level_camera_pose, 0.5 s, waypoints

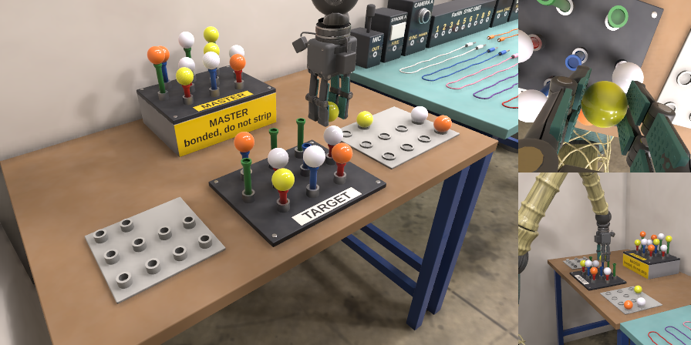R 128 365 755, 0 100 0, 83 0 56, 39. Camera 514, -2 56 83, 100 4 0
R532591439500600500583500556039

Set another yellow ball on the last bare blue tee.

R521602434500600500583500556032
